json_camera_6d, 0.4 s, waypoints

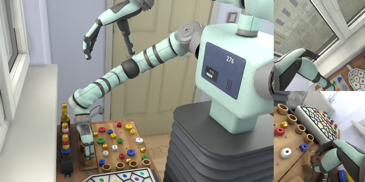R -183 236 947, -7 89 45, 29 45 -84, 29, tips 12 18 105, 20 59 105, 6 60 105. L -58 -85 548, -8 89 45, 92 -11 37, 81, tips 13 10 103, 18 -89 104, 3 -90 105. Base. Camera 705, 8 -89 -45
{"right": {"position": [-0.183, 0.236, 0.947], "rotation": [0.954, -0.070, 0.291, 0.290, 0.449, -0.845], "gripper": 0.029, "thumb": [0.012, 0.018, 0.105], "index": [0.020, 0.059, 0.105], "middle": [0.006, 0.060, 0.105]}, "left": {"position": [-0.058, -0.085, 0.548], "rotation": [-0.372, -0.442, 0.816, 0.925, -0.105, 0.365], "gripper": 0.081, "thumb": [0.013, 0.010, 0.103], "index": [0.018, -0.089, 0.104], "middle": [0.003, -0.090, 0.105]}, "base": [0.000, 0.000, 0.000]}

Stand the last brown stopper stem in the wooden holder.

{"right": {"position": [-0.182, 0.238, 0.948], "rotation": [0.957, -0.066, 0.284, 0.283, 0.451, -0.847], "gripper": 0.049, "thumb": [0.013, 0.010, 0.105], "index": [0.020, 0.070, 0.105], "middle": [0.006, 0.070, 0.105]}, "left": {"position": [-0.058, -0.085, 0.548], "rotation": [-0.372, -0.442, 0.816, 0.925, -0.106, 0.364], "gripper": 0.081, "thumb": [0.013, 0.010, 0.103], "index": [0.018, -0.089, 0.104], "middle": [0.003, -0.090, 0.105]}, "base": [0.000, 0.000, 0.000]}
